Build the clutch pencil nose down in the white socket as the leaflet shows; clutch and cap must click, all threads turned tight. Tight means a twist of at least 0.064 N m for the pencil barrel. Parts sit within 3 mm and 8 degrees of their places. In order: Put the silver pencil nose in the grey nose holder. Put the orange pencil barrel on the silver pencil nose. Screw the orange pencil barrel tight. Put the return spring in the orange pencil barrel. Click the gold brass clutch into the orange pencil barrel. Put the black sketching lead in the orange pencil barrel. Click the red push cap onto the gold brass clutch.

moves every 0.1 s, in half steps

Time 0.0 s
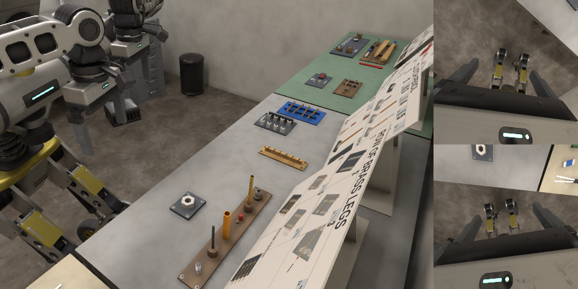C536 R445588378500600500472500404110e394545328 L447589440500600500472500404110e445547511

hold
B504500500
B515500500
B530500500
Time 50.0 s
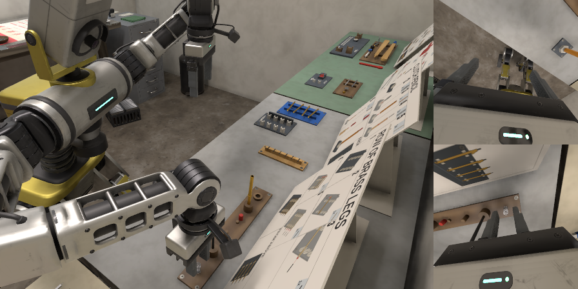C536 R494635335500600500442500418030e431574298 L491589443500600500472500404110e485553512

R500514500
hold
R500502500
R500500500500500500476
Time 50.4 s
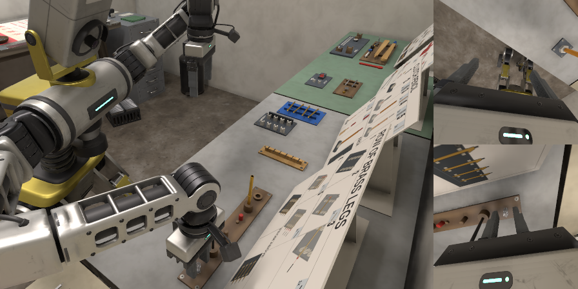C536 R493636335500600500442500418030e432574298 L491589443500600500472500404110e485553512

hold
hold
hold
R500496500
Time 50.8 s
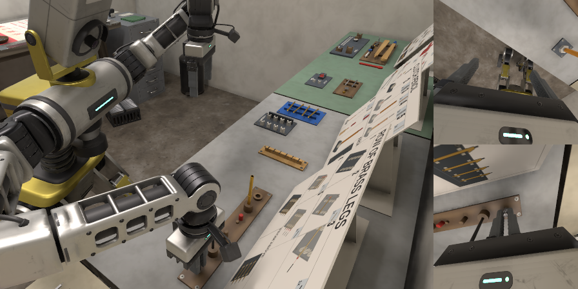C536 R493636335500600500442500418010e432574298 L491589443500600500472500404110e485553512

R500482500
R501464502499500498504e497480503
R498444511496500495500
R494430525492500490500
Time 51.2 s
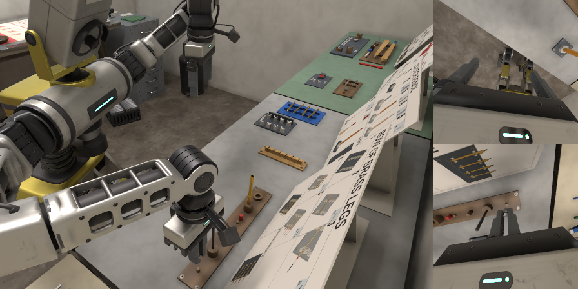C536 R493627336503600498442500418010e431571299 L491589443500600500472500404110e485553512

R490430550488500485500
R486438573487500481500
R482450587487500481500 L500500500
R482458591487500481500e534448541
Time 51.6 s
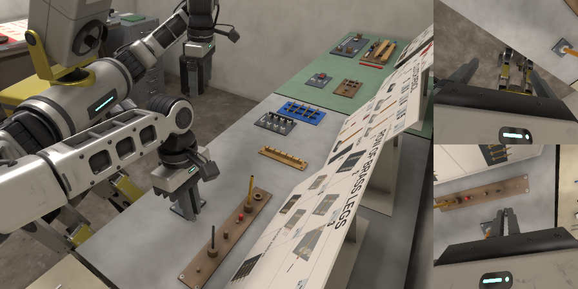C536 R490614352517598488442500418010e434563303 L491589443500600500472500404110e485553512

R480468594487500481500e539444550
R479474597487500481500e544446559
R479482590490500483500e544450565
R482488581490500484500
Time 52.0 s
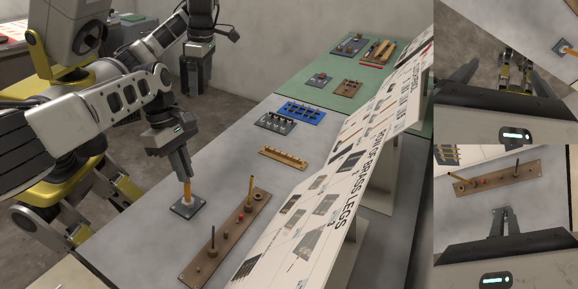C536 R486609372530593479442500419010e443551315 L491589443500600500472500404110e485553512

R487496560492500488500
R493504539495498491500
R497504520
hold
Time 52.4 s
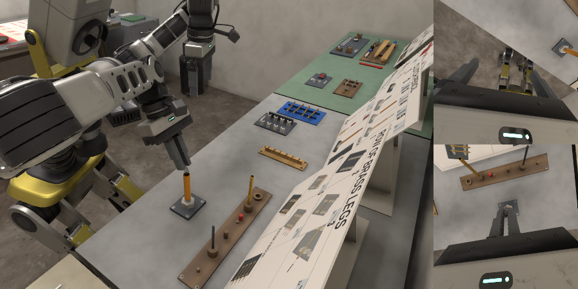C536 R484609380535590476443500418010e448546324 L491589443500600500472500404110e485553512

hold
hold
R499506498
R499512498
R500510500
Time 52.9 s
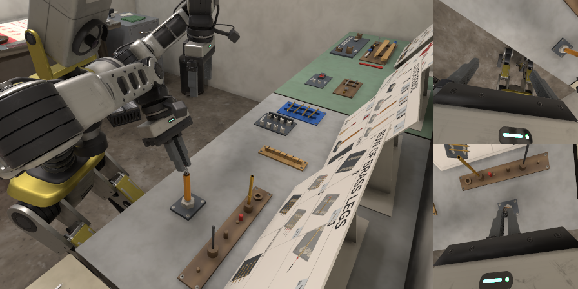C536 R484610379535591476443500418010e448547324 L491589443500600500472500404110e485553512

R499504503
R497500503
R496500501501502502500
R498500501509500514500
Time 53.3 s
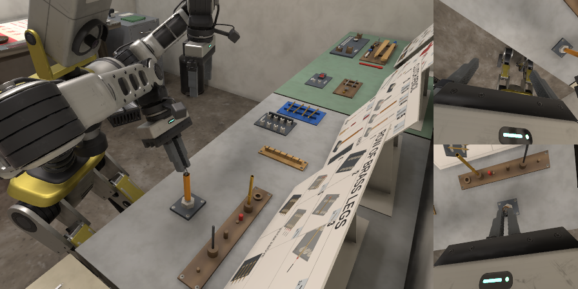C536 R484611380534591476442500418010e449547324 L491589443500600500472500404110e485553512

R502502499518500526500
R503502497522500531500
R503502497522500532500
R505502496522500532500
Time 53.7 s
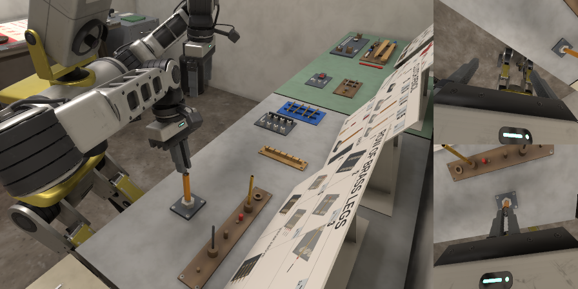C536 R484611380517598488442500418010e449553319 L491589443500600500472500404110e485553512

R507504495521500529500
R506504498512500517500
hold
R498500501500500500500
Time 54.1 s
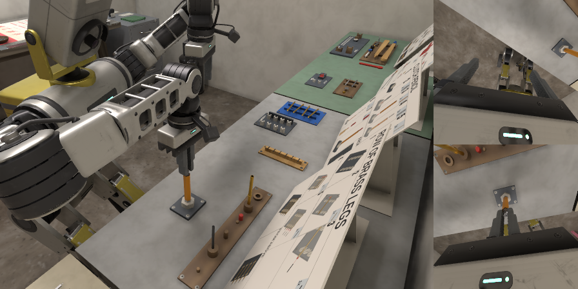C536 R485612379500600500442500418010e450558316 L491589443500600500472500404110e485553512

hold
hold
R502502499
R502506499
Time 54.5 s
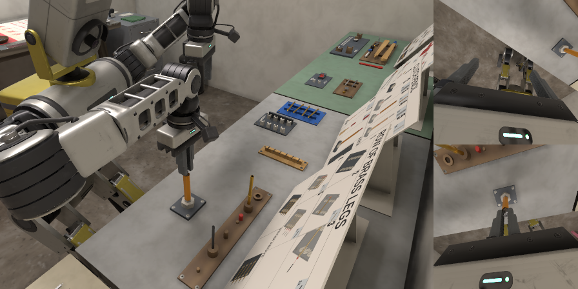C536 R485612379500600500442500418010e449558316 L491589443500600500472500404110e485553512

R502510499
R500510500500500500520
hold
hold
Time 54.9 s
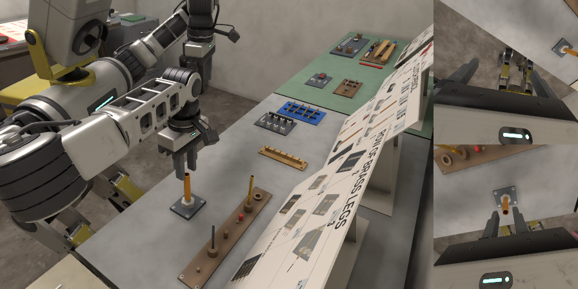C536 R485614379500600500442500418030e450559316 L491589443500600500472500404110e485553512

hold
R502498499
R506490500
R515482499e498488507
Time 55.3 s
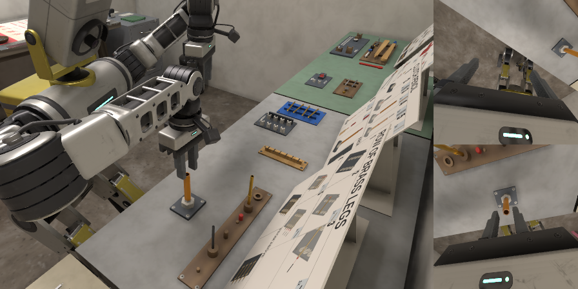C536 R486612379500600500442500418030e450559316 L491589443500600500472500404110e485553512

R533482497
R552486496
R570490494
R585492493
